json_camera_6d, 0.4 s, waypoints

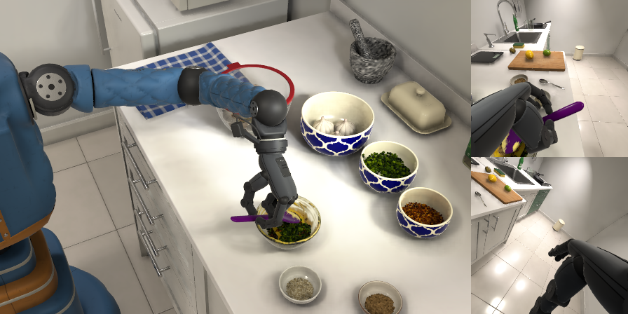R -466 109 953, 0 73 69, 44 62 -65, 96, tips 17 -13 122, 29 106 124, 6 107 125, -18 107 121. L 40 124 1144, -47 80 37, -72 -59 36, 3, tips 17 -32 108, 25 -57 109, 6 -45 64, -14 -43 56. Camera 1003, 0 -73 -69
{"right": {"position": [-0.466, 0.109, 0.953], "rotation": [0.898, -0.301, 0.321, 0.440, 0.619, -0.650], "gripper": 0.096, "thumb": [0.017, -0.013, 0.122], "index": [0.029, 0.106, 0.124], "middle": [0.006, 0.107, 0.125], "ring": [-0.018, 0.107, 0.121]}, "left": {"position": [0.040, 0.124, 1.144], "rotation": [-0.507, 0.091, -0.857, -0.720, -0.592, 0.363], "gripper": 0.003, "thumb": [0.017, -0.032, 0.108], "index": [0.025, -0.057, 0.109], "middle": [0.006, -0.045, 0.064], "ring": [-0.014, -0.043, 0.056]}}

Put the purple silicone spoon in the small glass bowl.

{"right": {"position": [-0.466, 0.110, 0.953], "rotation": [0.898, -0.302, 0.320, 0.440, 0.618, -0.651], "gripper": 0.096, "thumb": [0.017, -0.013, 0.122], "index": [0.029, 0.106, 0.124], "middle": [0.006, 0.107, 0.125], "ring": [-0.018, 0.107, 0.121]}, "left": {"position": [0.041, 0.152, 1.171], "rotation": [-0.583, 0.270, -0.767, -0.748, -0.548, 0.376], "gripper": 0.000, "thumb": [0.020, -0.042, 0.104], "index": [0.024, -0.048, 0.104], "middle": [0.006, -0.045, 0.064], "ring": [-0.013, -0.043, 0.056]}}
